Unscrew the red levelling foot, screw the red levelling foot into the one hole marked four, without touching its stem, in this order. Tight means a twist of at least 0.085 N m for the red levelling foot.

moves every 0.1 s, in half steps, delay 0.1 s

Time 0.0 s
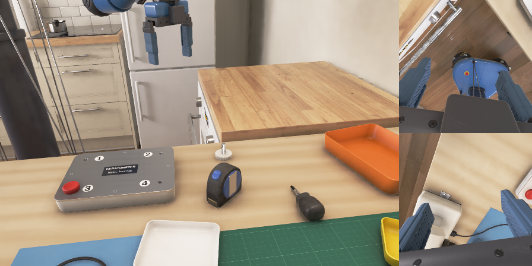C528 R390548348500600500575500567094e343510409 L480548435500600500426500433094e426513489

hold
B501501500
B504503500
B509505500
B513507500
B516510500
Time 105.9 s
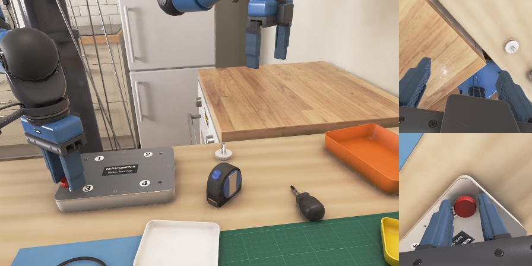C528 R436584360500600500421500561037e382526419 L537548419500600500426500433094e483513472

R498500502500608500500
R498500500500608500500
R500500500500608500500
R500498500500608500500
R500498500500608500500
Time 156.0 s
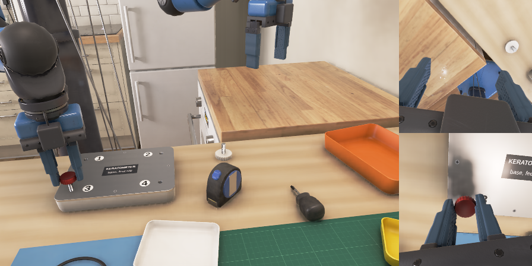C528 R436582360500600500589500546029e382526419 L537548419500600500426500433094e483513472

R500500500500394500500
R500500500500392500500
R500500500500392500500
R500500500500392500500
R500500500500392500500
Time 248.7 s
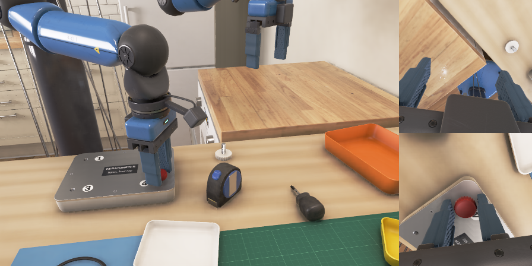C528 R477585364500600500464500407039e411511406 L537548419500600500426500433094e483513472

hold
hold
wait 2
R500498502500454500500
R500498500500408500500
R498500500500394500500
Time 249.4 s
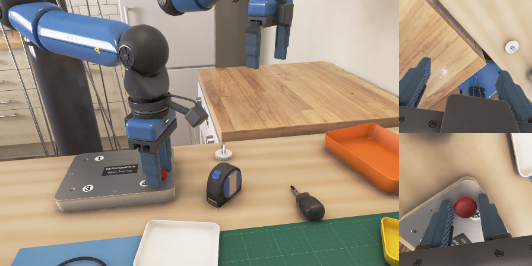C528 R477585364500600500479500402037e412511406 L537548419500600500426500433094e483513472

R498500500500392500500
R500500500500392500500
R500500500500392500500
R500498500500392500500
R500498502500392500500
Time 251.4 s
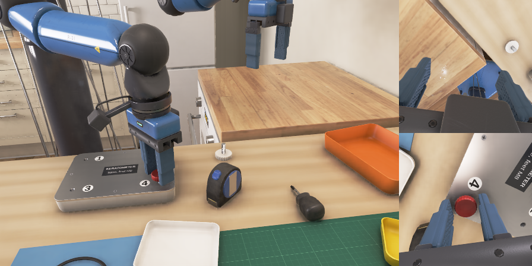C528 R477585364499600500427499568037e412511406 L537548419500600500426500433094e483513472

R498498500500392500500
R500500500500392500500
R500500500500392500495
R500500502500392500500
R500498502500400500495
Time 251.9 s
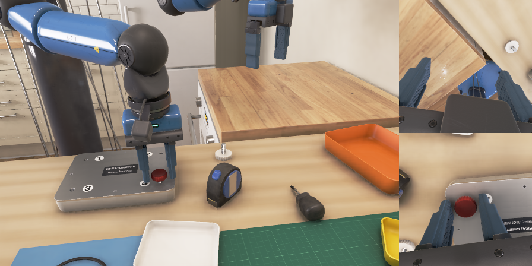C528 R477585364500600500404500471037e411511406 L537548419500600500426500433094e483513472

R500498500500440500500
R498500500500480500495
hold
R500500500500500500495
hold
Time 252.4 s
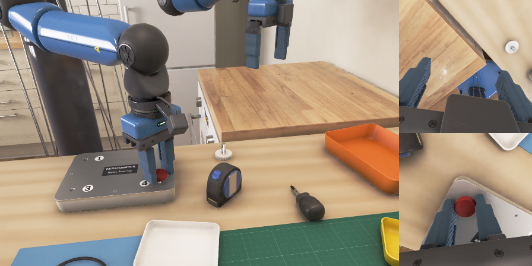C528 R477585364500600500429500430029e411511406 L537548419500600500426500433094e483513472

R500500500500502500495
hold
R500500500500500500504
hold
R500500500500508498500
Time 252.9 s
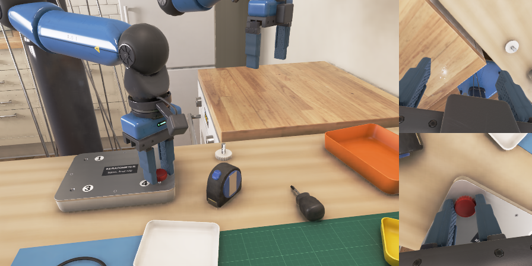C528 R477585364500600500429500430029e412511406 L537548419500600500426500433094e483513472

R500500500500546498500
R500500500500586500500
R500500500500604500500
R500500500500608500500
R500500500500608500500
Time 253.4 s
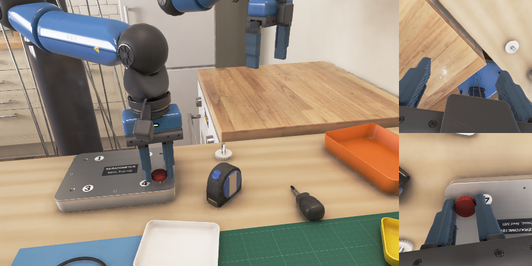C528 R477585364500600500401500489029e411511407 L537548419500600500426500433094e483513472

R500500500500608500500
R500500500500608500500
R500500500500608500500
R500500500500608500500
R500500500500608500500
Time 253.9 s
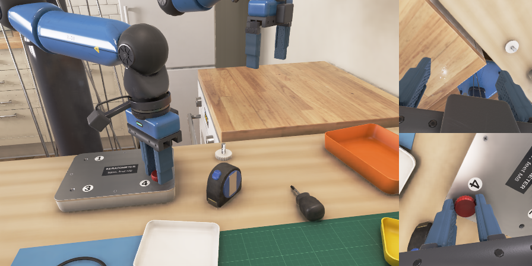C528 R477585364500600500441500580029e411511407 L537548419500600500426500433094e483513472

R500500500500608500500
R500500500500608500500
R500500500500608500500
R500500500500608500500
R500500500500608500500
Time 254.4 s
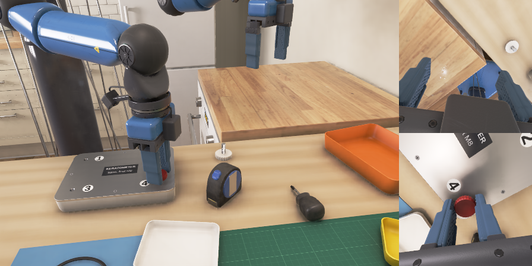C528 R477585364500600500540500592029e411511407 L537548419500600500426500433094e483513472

R500500500500608500500
R500500500500608500500
R500500500500608500500
R500500500500608500500
R500500500500608500500
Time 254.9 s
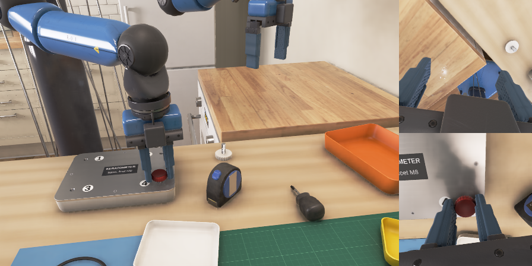C528 R477585364500600500599500511029e411511406 L537548419500600500426500433094e483513472

R500500500500608500500
R500500500500606500500
R500500500500608500500
R500500500500608500500
R500500500500608500500
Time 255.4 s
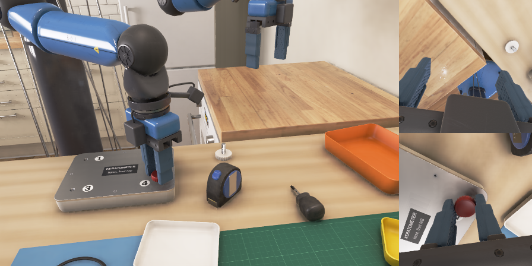C528 R477585364500600500560500420029e411511407 L537548419500600500426500433094e483513472

R500500500500608500500
R500500500500608500500
R500500500500600500510
R500500500500562500508
hold
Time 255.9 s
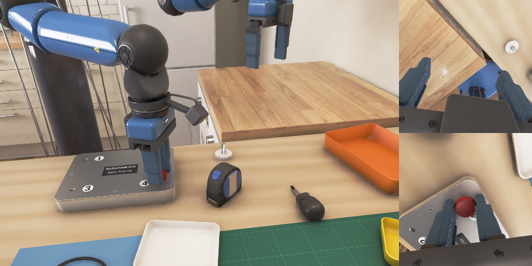C528 R477585364500600500468500405029e411511407 L537548419500600500426500433094e483513472

hold
hold
hold
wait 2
R498500502500454500500
R498500502500408500500
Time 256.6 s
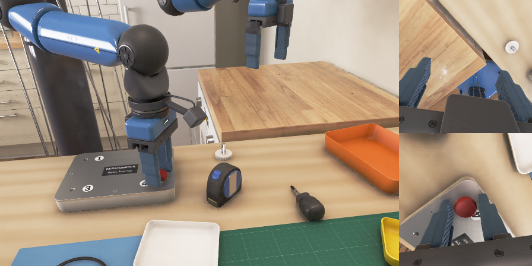C528 R477585364500600500465500406037e411511407 L537548419500600500426500433094e483513472

R500500500500394500500
R500498500500392500500
R500498500500392500500
R500500500500392500500
R500500500500392500500
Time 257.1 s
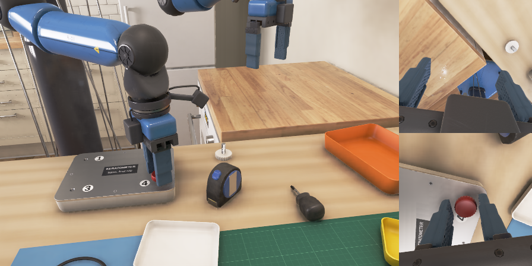C528 R477585364500600500558500418037e411511407 L537548419500600500426500433094e483513472

R500500500500392500500
R498500500500392500500
R498498500500392500500
R500498500500394500500
R500500500500394500500
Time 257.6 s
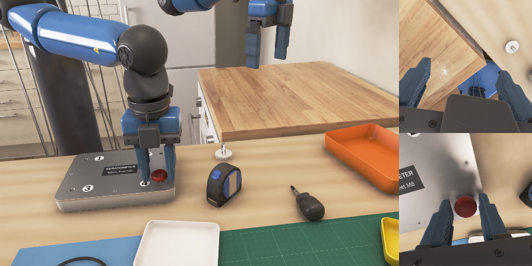C528 R477585364500600500600500509037e411512407 L537548419500600500426500433094e483513472

R500500500500392500500
R500500500500392500500
R500498500500392500500
R498498500498392500500
R500500500498392500500
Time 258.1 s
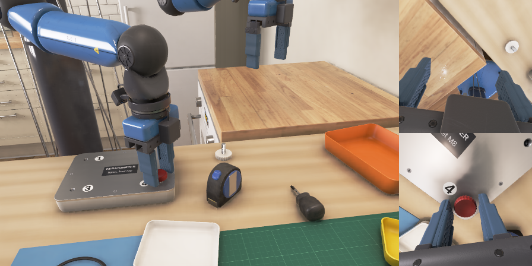C528 R477585364500600501542499591037e411511406 L537548419500600500426500433094e483513472

R500500502500392500500
R500498500500392500500
R498500500500392500500
R498500500500392500500
R500500500500392500500
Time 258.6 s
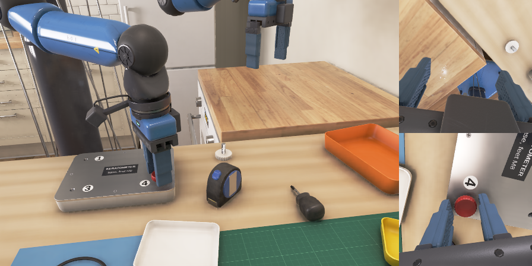C528 R477585364500600500443500582037e411511407 L537548419500600500426500433094e483513472

R500500500500392500500
R500498500500392500500
R500498500500394500500
R500498500500392500495
R500500502500392500500
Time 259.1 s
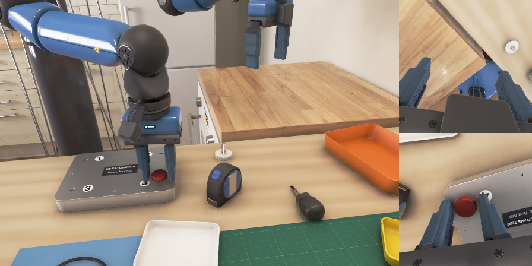C528 R477585364500600501400500492037e411511406 L537548419500600500426500433094e483513472

R500500502500400498495
R500500500500438498500
R498500500500480500495
hold
R500498500
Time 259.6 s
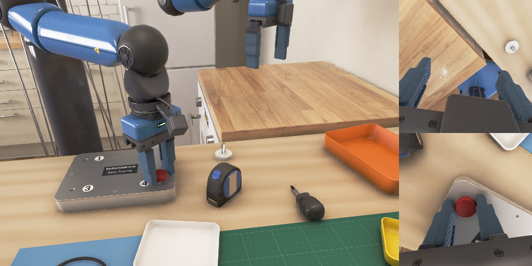C528 R477585364500600500429500430032e411511407 L537548419500600500426500433094e483513472

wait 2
R500500500500500500495
hold
R500500500500500500495
hold
R500500500500500500504
R500500500500508500500
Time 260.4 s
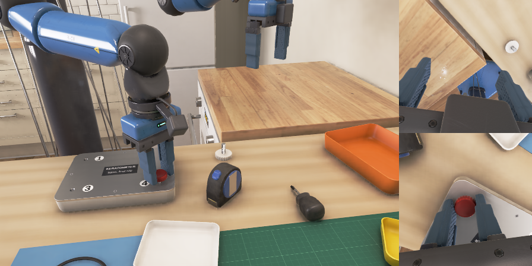C528 R477585364500600500429500430029e411511406 L537548419500600500426500433094e483513472

R500500500500546500500
R500500500500588500500
R500500500500604500500
R500500500500606500500
R500500500500608500500
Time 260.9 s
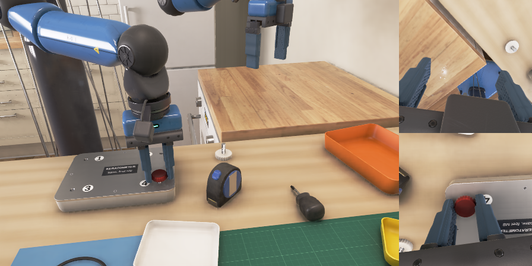C528 R477585364500600500401500489029e411511406 L537548419500600500426500433094e483513472

R500500500500608500500
R500500500500608500500
R500500500500608500500
R500500500500608500500
R500500500500608500500
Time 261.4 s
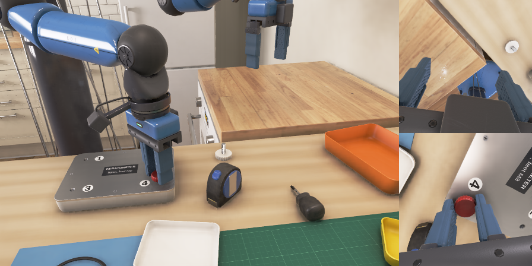C528 R477585364500600500441500581029e411511407 L537548419500600500426500433094e483513472

R500500500500608500500
R500500500500608500500
R500500500500606500500
R500500500500608500500
R500500500500608500500
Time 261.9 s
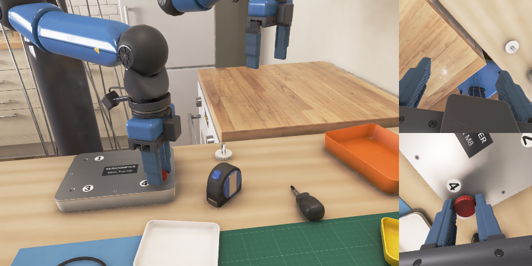C528 R477585364500600500540500592029e411511407 L537548419500600500426500433094e483513472

R500500500500608500500
R500500500500608500500
R500500500500608500500
R500500500500608500500
R500500500500608500500
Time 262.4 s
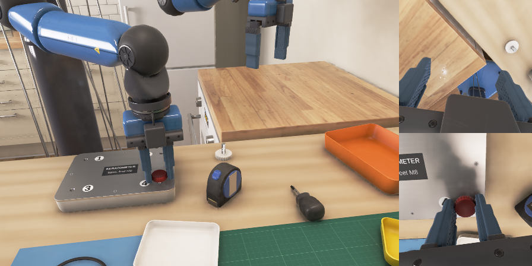C528 R477585364500600500599500511029e411511407 L537548419500600500426500433094e483513472

R500500500500606500500
R500500500500608500500
R500500500500608500500
R500500500500608500500
R500500500500608500500
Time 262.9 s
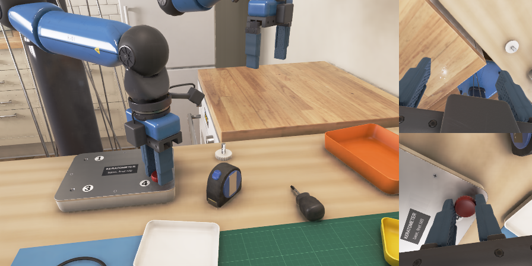C528 R477585364500600500560500420029e412511406 L537548419500600500426500433094e483513472

R500500500500608500500
R500500500500608500500
R500500500500600500510
R500500500500560500508
R500500500500520500500
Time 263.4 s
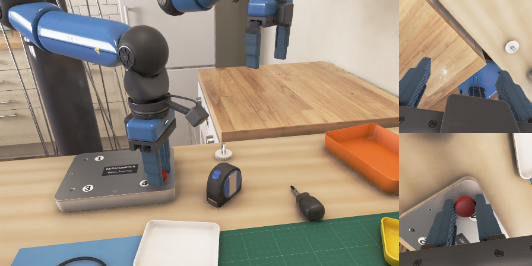C528 R477585364500600500468500405029e411511406 L537548419500600500426500433094e483513472

hold
hold
hold
hold
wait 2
R500500502500454500500
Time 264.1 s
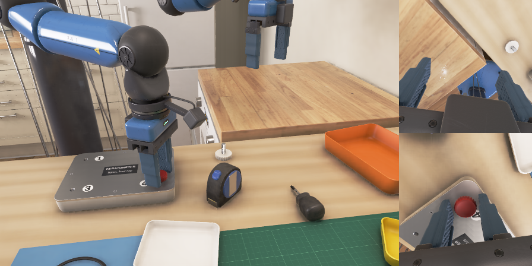C528 R477585364500600500464500407037e412511406 L537548419500600500426500433094e483513472

R500500500500408500500
R500500500500394500500
R500498500500392498500
R500498500500392498500
R498500500500392500500
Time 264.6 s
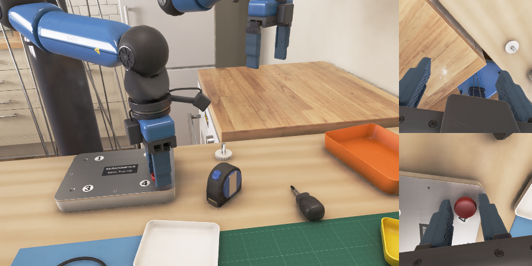C528 R477585364500600500549500413037e411511406 L537548419500600500426500433094e483513472

R498500500500392502500
R500500500500392500500
R500500502500392500500
R498500500500392500500
R500498500500392500500
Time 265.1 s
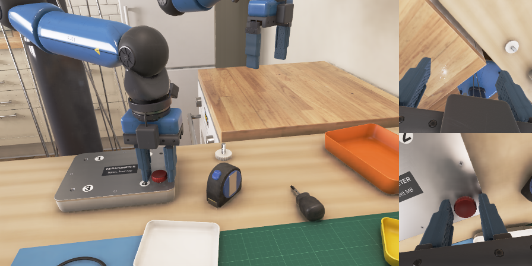C528 R477586364500600500600500499037e411511407 L537548419500600500426500433094e483513472

R500498500500392500500
R500500500500392500500
R498500500500392500500
R500498500500394500500
R500500500500394500500
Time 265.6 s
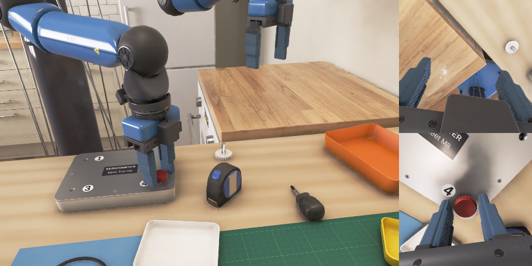C528 R477585364500600500551500586037e411511407 L537548419500600500426500433094e483513472

R500500500500392500500
R498500500500392500500
R500498500500392500500
R500498502500392500500
R500498502500392500500
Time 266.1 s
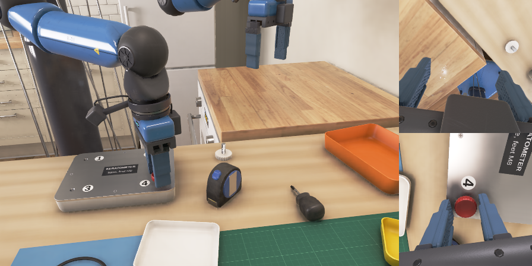C528 R477585364500600501452500588037e411511406 L537548419500600500426500433094e483513472

R500500500500392500500
R500500500500392500500
R500500500500392498500
R500498500500392498500
R498498500500392500495
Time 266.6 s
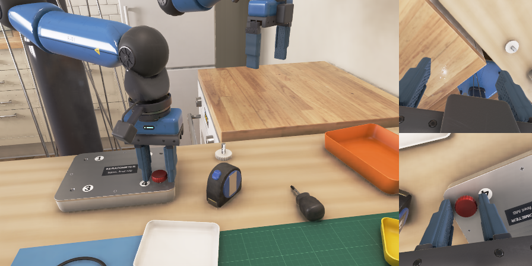C528 R477586364500600501400500502037e411511406 L537548419500600500426500433094e483513472

R498500500500392500500
R500500500500400500495
R500500500500440500500
R500500500500480500495
hold
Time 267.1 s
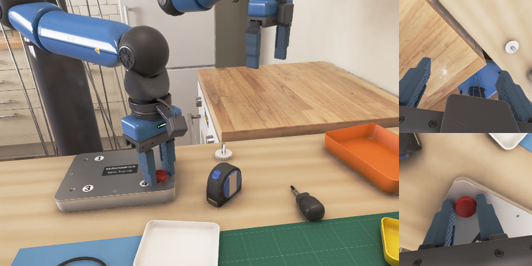C528 R477586364500600501428500430032e412511406 L537548419500600500426500433094e483513472

R500498500500500500495
hold
R500498500500500498495
hold
R500498500500502500495
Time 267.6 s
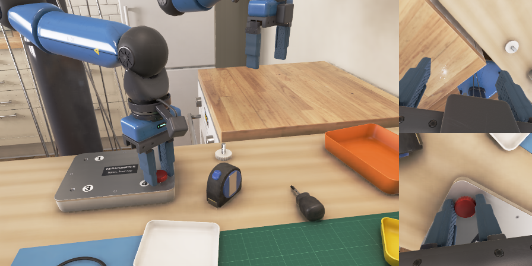C528 R477586364500600500429500430029e411511406 L537548419500600500426500433094e483513472

hold
R500498500500500500504
R500498500500506500500
R500498500500546500500
R500498500500588500500
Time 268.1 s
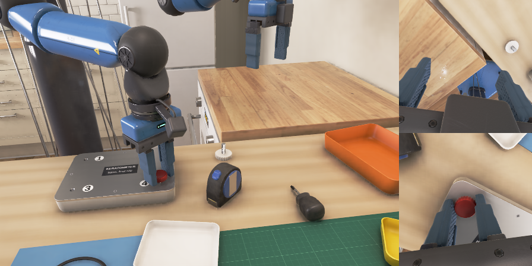C528 R477586364500600500424500436029e411511406 L537548419500600500426500433094e483513472

R500498500500604500500
R500498500500606500500
R500498500500608500500
R500498500500608500500
R500498500500608500500
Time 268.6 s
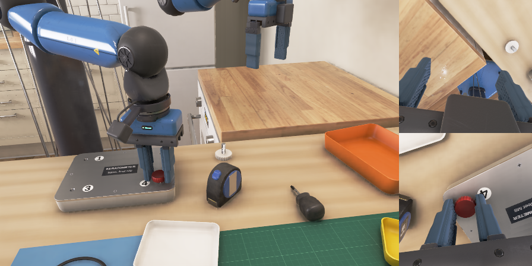C528 R477586364500600500405500530029e411511406 L537548419500600500426500433094e483513472

R500498500500608500500
R500498500500608500500
R500498500500608500500
R500498500500608500500
R500498500500608500500
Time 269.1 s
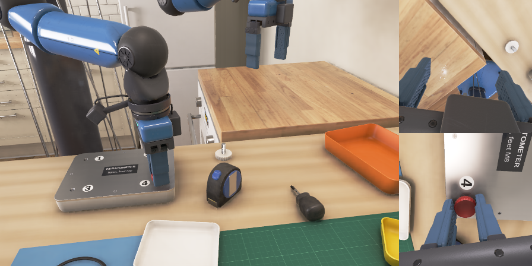C528 R477586364500600500478500598029e411511407 L537548419500600500426500433094e483513472

R500498500500608500500
R500498500500608500500
R500498500500608500500
R500498500500608500500
R500498500500608500500
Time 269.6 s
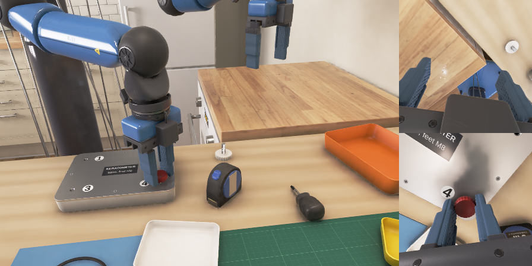C528 R477586364500600500574500568029e411511407 L537548419500600500426500433094e483513472

R500498500500608500500
R500498500500608500500
R500498500500608500500
R500498500500608500500
R500498500500608500500
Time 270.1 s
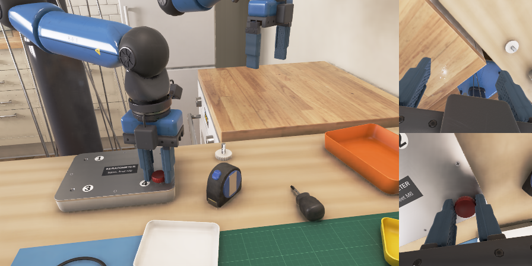C528 R477586364500600500595500470029e412511406 L537548419500600500426500433094e483513472

R500498500500608500500
R500498500500608500500
R500498500500608500500
R500498500500606500500
R500498500500608500500
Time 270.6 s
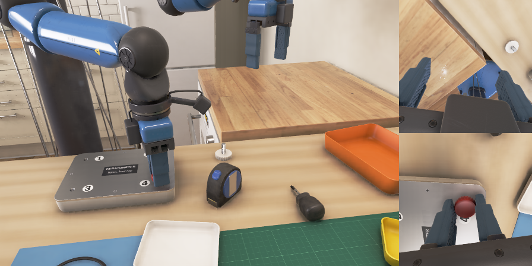C528 R477586364500600501522501402029e412511406 L537548419500600500426500433094e483513472

R500498500498600500510
R500498500498562500508
R500498500500520500500
hold
hold
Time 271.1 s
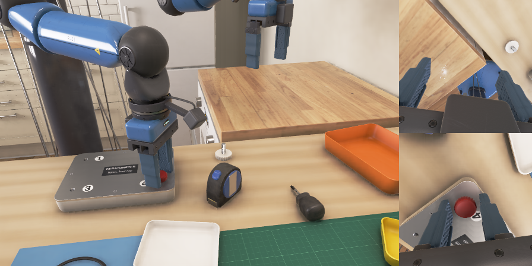C528 R477586363500600500464500407039e412511406 L537548419500600500426500433094e483513472

hold
hold
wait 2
R498500502500454500500
R500500502500408500500
R500500500500394500500
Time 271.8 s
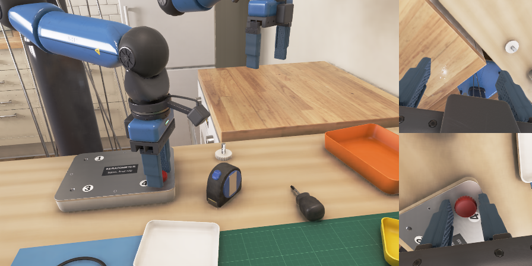C528 R477586364500600500489500401037e411511406 L537548419500600500426500433094e483513472

R500500500500392500500
R498500500500392500500
R500498500500392500500
R500498500500392500500
R500500500500392500500
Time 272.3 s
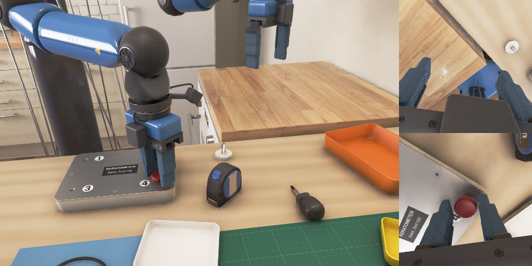C528 R477586364500600500580500440037e411511407 L537548419500600500426500433094e483513472

R498500500500392500500
R500500500500392500500
R500500500500394500500
R500498500500394500500
R498498500500392502500
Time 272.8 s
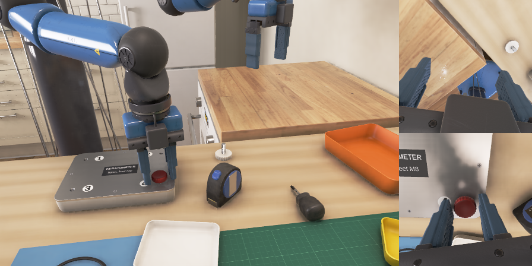C528 R477586364500600500592500539037e411511407 L537548419500600500426500433094e483513472

R498500500500392502500
R500500500500392500500
R500498500500392500500
R500498500500392500500
R500500502500392500500
